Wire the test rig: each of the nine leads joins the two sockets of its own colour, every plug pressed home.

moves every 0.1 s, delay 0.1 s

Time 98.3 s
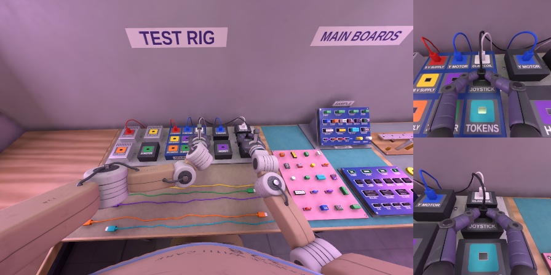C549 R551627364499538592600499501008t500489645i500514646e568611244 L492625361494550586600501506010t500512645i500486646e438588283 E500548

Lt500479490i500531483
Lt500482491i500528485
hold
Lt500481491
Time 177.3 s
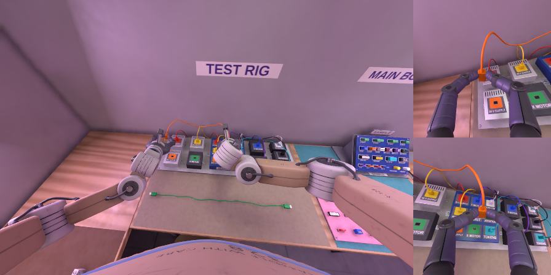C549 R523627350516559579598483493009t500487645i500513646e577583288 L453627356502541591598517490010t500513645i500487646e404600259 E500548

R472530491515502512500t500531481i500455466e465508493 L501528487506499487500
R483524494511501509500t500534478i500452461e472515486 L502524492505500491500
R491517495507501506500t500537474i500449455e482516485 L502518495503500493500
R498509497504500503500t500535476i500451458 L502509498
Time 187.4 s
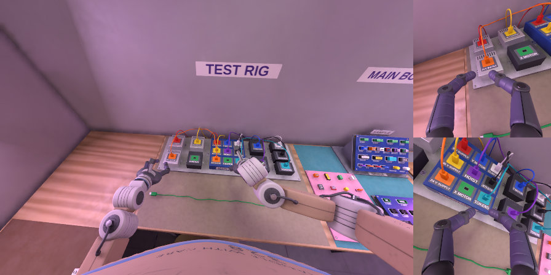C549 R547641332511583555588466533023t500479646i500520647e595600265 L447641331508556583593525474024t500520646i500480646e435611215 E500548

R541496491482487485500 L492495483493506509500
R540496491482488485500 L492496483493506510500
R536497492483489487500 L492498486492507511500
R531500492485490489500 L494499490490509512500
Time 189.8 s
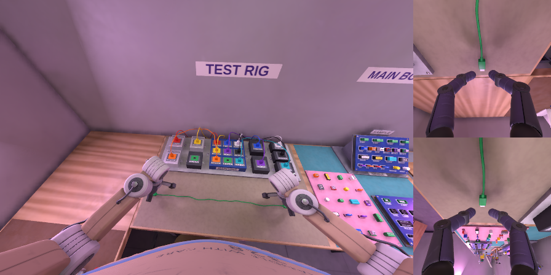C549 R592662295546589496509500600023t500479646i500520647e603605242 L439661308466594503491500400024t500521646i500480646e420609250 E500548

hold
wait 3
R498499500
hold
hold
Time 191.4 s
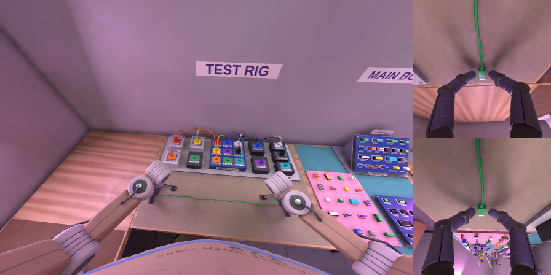C549 R591669296547588496509500600023t500479646i500520647e601606242 L439669308466594503492500400024t500521646i500480646e421609250 E500548

R500501499 L500502499
R500500499t500504500i500495500 Lt500495500
Rt500504500i500495500 Lt500494500i500505500
Rt500504500i500495500 Li500505500
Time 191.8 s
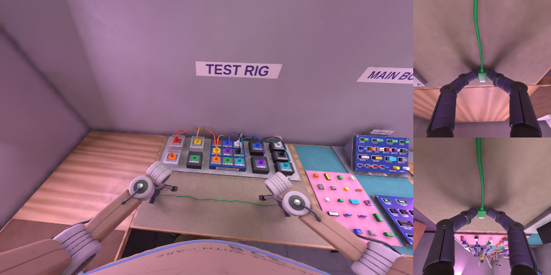C549 R591670296547588496509500600015t500484646i500515647e601606242 L440669308466594502492499400016t500517647i500485647e421609251 E500548

Rt500499501i500494500 Lt500493499i500505500
Rt500514494i500477489 L499500500t500490496i500511496
R500499499t500529483i500458471 Lt500474486i500533480
R500498499t500536477i500454463 L499499500t500463475i500548460
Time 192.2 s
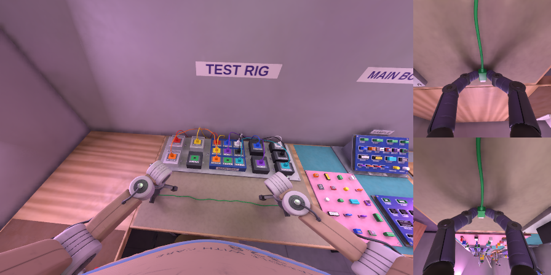C549 R591670296547588496508500600009t500485646i500511646e601606242 L440669308466594502492500400010t500514646i500487647e421609250 E500548

R500496499t500530482i500461472 L499496499t500462473i500550456
R499493499t500524487i500467479 L500493499t500468480i500545466
R499490499t500518491i500474485 L500491498t500474485i500539473
R500488499 L499489499t500480490i500533481
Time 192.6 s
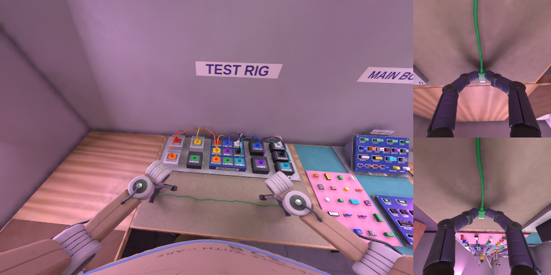C549 R591667295547588496508500600009t500486645i500512646e601606242 L440667308466594503492500400009t500513645i500487646e421609250 E500548

R500490499 L499490499t500482492i500529484
R500492499 L500492499
L500495499
hold
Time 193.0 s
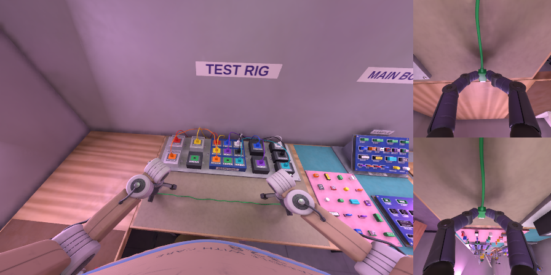C549 R591664295547588496508500600009t500486645i500512646e602605242 L440664307466594503492500400010t500514646i500488646e420609250 E500548

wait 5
L499499500
hold
L499499499
hold
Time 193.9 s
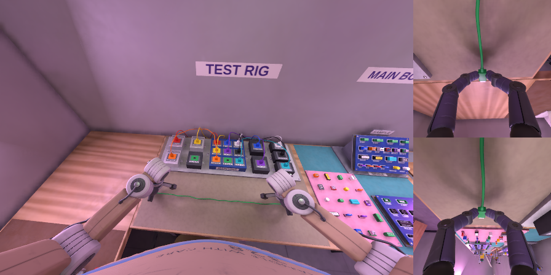C549 R591664295547588496508500600009t500486645i500512646e602605242 L439664308466594503492500400010t500514646i500488646e421609250 E500548

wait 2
R500494506502500500500 L500494505504499499500
R500487513506501500500 L501488512508498498500
R501479523510503499500 L501479522514497498500
R503472533514504499500 L502472530520496497500
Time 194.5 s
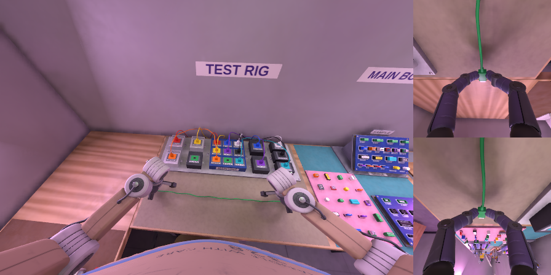C549 R591661300547588501510494599009t500486645i500512646e603604245 L440661312467594510494508401010t500514646i500488646e418608252 E500548

R503468539516504500500 L502469535524495496500
R503467540517504500500 L503468537525495496500t500479490i500532481
R502467540517505500500 L503467538525495495500
R501467540517506501500 L504467538524495494500t500481491i500529483
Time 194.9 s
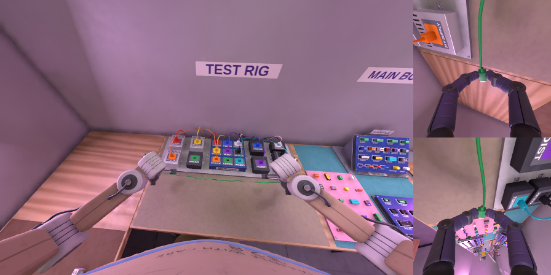C549 R593649315548586517515473595009t500486645i500512646e606601252 L441649326470588537501539408010t500514646i500488646e411604257 E500548

R498466540518507502500 L505467538524494492500
R495466540519508503500 L507467539524493489500t500479490i500532481
R492467539519508505500 L508468539524493488500
R491467540519508506500 L509468539524493488500
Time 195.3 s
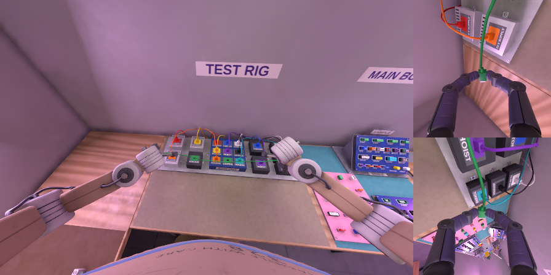C549 R591633336548580536528448580009t500486645i500512646e606595264 L444633347475570566518571432010t500514646i500488646e401589273 E500548

R491468539519509506500 L509469538523493487500t500475487i500537476
R489469537519509506500 L511470537523493487500t500480490i500530482
R482474529518510508500 L515474529520494487500t500481491i500529483
R474479521517510510500 L520479519518495486500
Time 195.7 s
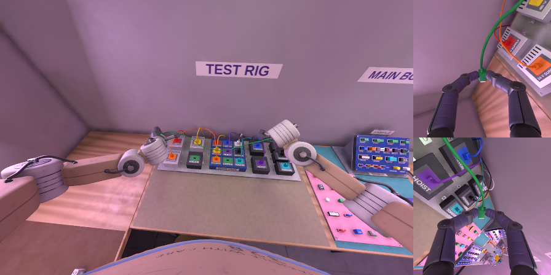C549 R586620353546573551544431558009t500486645i500512646e603588275 L448620364477548585539584463010t500514646i500488646e405575286 E500548

R463487509515511513500 L528488506515496485500
R452493500514512517500 L535494497512496483500t500479490i500532481
R449498494513511518500 L537499490510497483500i500531481
R447501492514511519500 L538502486509497483500i500532481
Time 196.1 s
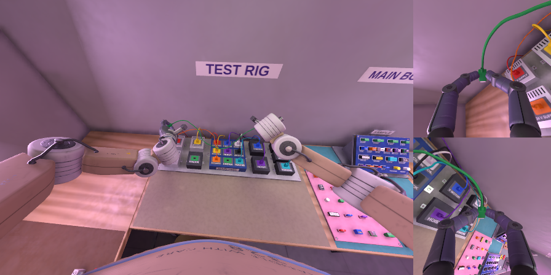C549 R569615357540570559567434533009t500486645i500512646e596585282 L461615367481534592560578483010t500514646i500488646e419571293 E500548

R450508489514509519500 L533507483507498481500i500531481
R452515486514507520500 L529514478504498479500t500481491i500529483
R455520484514506520500 L525520474502498478500t500477488i500534478
R456525482515505520500 L522526471501499477500t500481491i500529483
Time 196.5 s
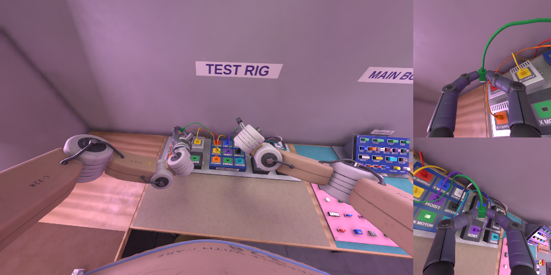C549 R547621353529567569587451511009t500486645i500512646e589584285 L476620360488530594581558492010t500514646i500488646e432576292 E500548

R462532483515505520500t500520490i500470483 L518531473500499476500t500477488i500534478
R470536486515505520500 L514534479500499475500t500473485i500539473
R480542490515505520500t500524487i500465478 L509539486500499475500t500478489i500533479e496534472
R489542494514504518500t500528484i500460473e478525483 L504541492500500478500t500477488i500534478e494531471
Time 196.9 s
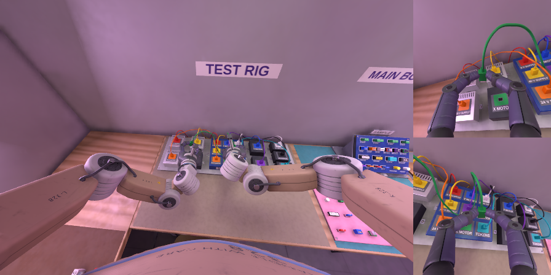C549 R532635347516555582598479495009t500486645i500512646e581584287 L484635351498533594597524494009t500514646i500488646e434589283 E500548

R495532496511502514500t500531480i500456467e484530475 L501534496500500484500t500473486i500539473e496526473
R499521496507501509500t500534477i500453461e491524477 L500523497500501489500t500469482i500543467e498518479
R501511497503501504500t500537474i500450455 L500511498499501494500t500466479i500546462e498508489
Rt500534477i500451459
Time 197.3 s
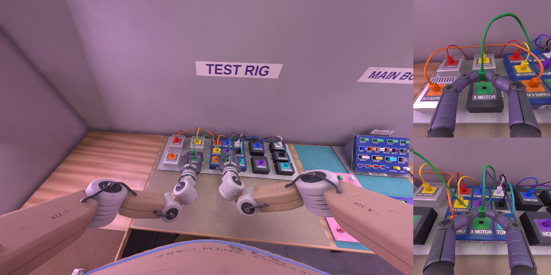C549 R530648347510546588599498489008t500487644i500512646e576593279 L485648349505532595600502494009t500514646i500488646e434597274 E500548

Rt500529482i500456467 Lt500472484i500541471
Rt500524487i500462475 Lt500477488i500534478
Rt500519491i500469482 Lt500482492i500529484
Rt500516492i500473485 Li500529483
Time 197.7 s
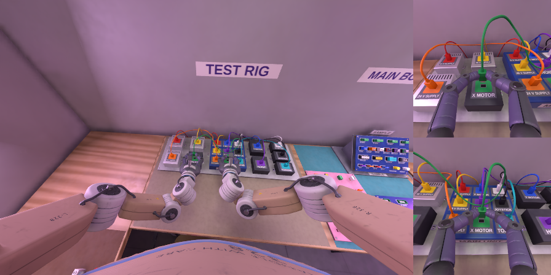C549 R530649347510546588599499489009t500487644i500512646e576594279 L485649349505533594600501494009t500514646i500488646e434598274 E500548

Rt500517492
hold
hold
hold
L500498499
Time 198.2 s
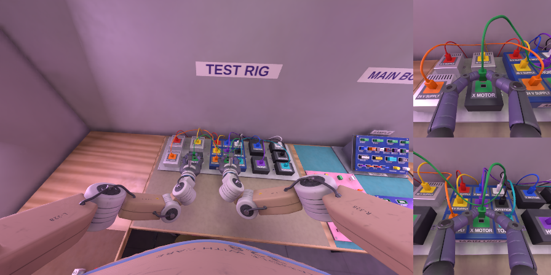C549 R530649347510546588599498489009t500486645i500512646e576594279 L485649349505533594600501494010t500514646i500488646e434597274 E500548

L500497500
hold
hold
hold
R500501498501500500500 L500502499501500499500
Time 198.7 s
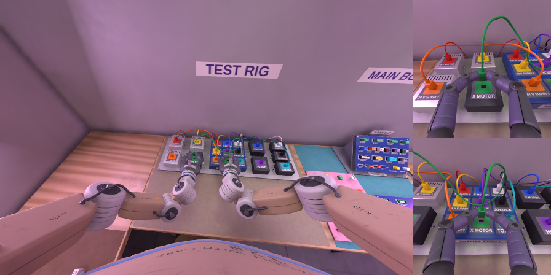C549 R530649347510546588599498489009t500486645i500512646e576594279 L485648350505533594600501494010t500514646i500488646e433597274 E500548

R501504498502499500500 L499506499
R501506499e500508491 L499508499e504507492
R500507499e499510489 L500508500e504507491
R500507498e498508490 L500508499e505506492
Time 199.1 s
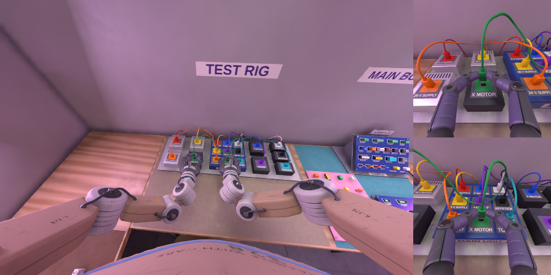C549 R530651347509545589599499490009t500486645i500512646e575596276 L485652350506532594600501494010t500514646i500488646e435600271 E500548

R500507498e497506492 L500507499e505504493
R500507499e497505492 L500507499e506504493
R500506499e497505493 L500506498e505503494
Rt500522489i500467481 L500506498499500500500t500476488i500534478e503502496
